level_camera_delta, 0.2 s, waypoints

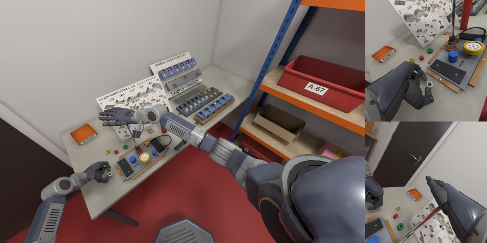R -296 503 414, -46 88 11, -86 -47 21, 28, tips 55 104 75, 26 140 101, 4 154 102, -18 145 97, -40 123 86. L -384 710 274, 34 94 7, 21 0 -98, 11, tips 18 -28 107, 19 -63 109, 7 -45 63, -10 -42 56, -22 -41 51. Base. Camera 1499, 0 74 67, 100 0 0

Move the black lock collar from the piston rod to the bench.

R500500500500500500501t500500500i500502497m500500500r500500500l501500500 L508466515502499494509t499505500i499491499m500502507r500501504l500501503 B500500500
